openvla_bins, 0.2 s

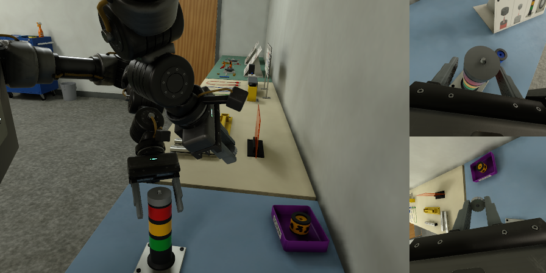R 45 25 559, 51 52 68, 1 79 -61, 26. L -95 154 628, 23 86 -46, -95 9 -31, 74. Base. Camera 528, 4 -93 -37

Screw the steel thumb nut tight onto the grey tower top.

115 118 127 113 112 133 0 123 106 140 128 128 128 172 128 128 128
